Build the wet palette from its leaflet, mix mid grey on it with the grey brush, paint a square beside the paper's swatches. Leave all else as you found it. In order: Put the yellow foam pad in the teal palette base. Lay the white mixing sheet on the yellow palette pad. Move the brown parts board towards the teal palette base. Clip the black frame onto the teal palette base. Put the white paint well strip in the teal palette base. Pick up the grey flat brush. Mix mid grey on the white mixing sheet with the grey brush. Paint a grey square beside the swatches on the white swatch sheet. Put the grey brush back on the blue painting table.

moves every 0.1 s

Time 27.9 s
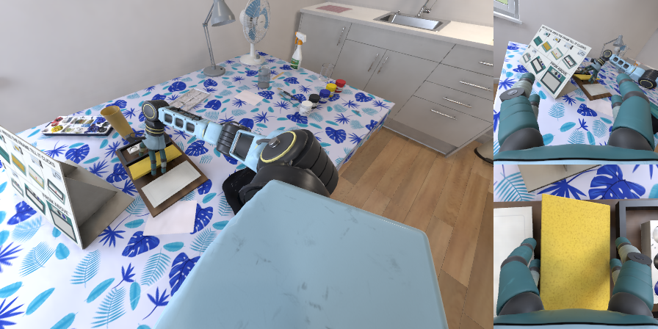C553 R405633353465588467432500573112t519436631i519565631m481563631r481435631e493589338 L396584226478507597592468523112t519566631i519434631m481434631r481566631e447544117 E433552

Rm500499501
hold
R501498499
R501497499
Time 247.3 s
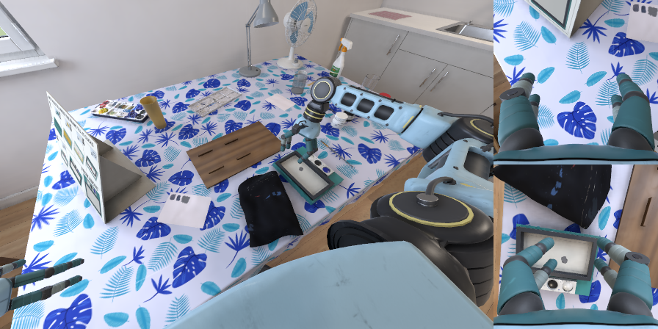C552 R543612350476595478433500574060t519462631i519538631m481537631r481462631e607558305 L389612257498587550600500503112t519566631i519434631m481434631r481566631e408499195 E474552

R459498486496525506500
R459498486497525506500
R459499487497525506500
R459499487497525506500
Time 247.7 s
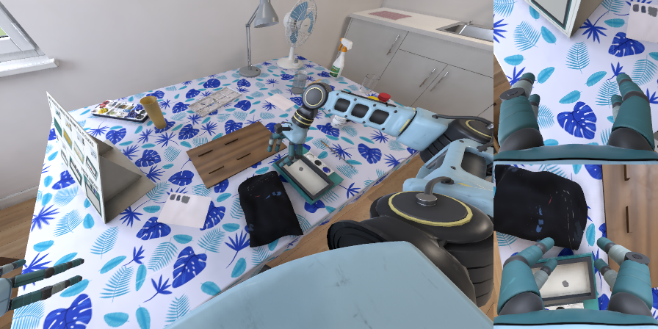C552 R529612346465592483456500590060t519462631i519538631m481537631r481462631e606559305 L389612257498587550600500503112t519566631i519434631m481434631r481566631e408499195 E474552

R459499486498526507500
R459499486498526507500
R459499486499525507500
R459499486499525507500
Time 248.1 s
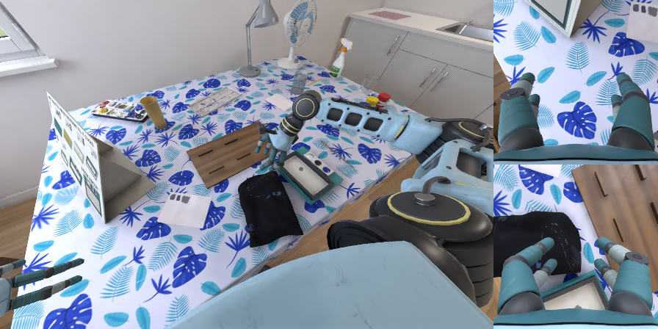C552 R515612342456589492483501599060t519462631i519538631m481537631r481462631e605560306 L389612257498587550600500503112t519566631i519434631m481434631r481566631e408498195 E474552

R463500487500523506500
R469499489501519506500
R478499492501513504500
R487499495501508503500
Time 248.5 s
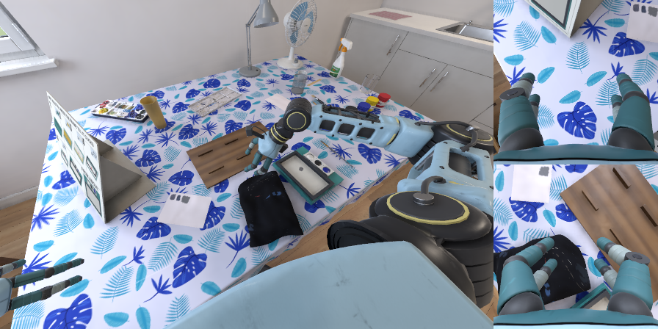C552 R506612339451587501503500600060t519462631i519538631m481537631r481462631e604562308 L389612257498587550600500503112t519566631i519434631m481434631r481566631e408498195 E474552

hold
R498500499500501501500
hold
hold
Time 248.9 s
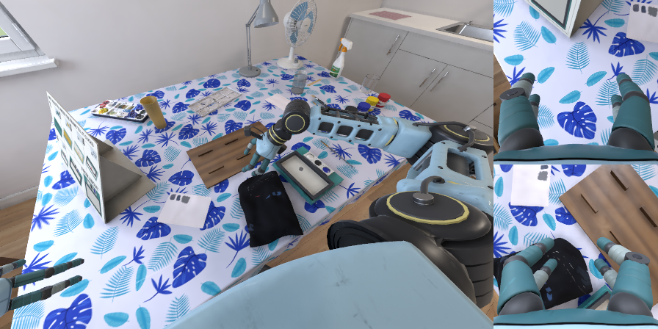C552 R505612338450586503506500600060t519462631i519538631m481537631r481462631e603563308 L389612257498587550600500503112t519566631i519434631m481434631r481566631e408499195 E474552

hold
R501499499
hold
hold
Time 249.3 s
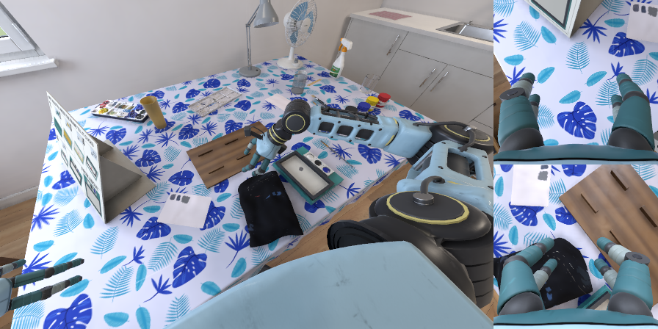C552 R505612338450586503506500600060t519462631i519538631m481537631r481462631e603563308 L389612257498587550600500503112t519566631i519434631m481434631r481566631e408499195 E474552

hold
hold
hold
hold
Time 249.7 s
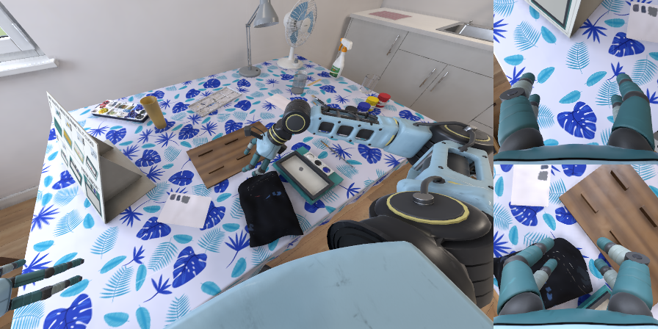C552 R505612338450586503505500600060t519462631i519538631m481537631r481462631e603563308 L389612257498587550600500503112t519566631i519434631m481434631r481566631e408499195 E474552

done
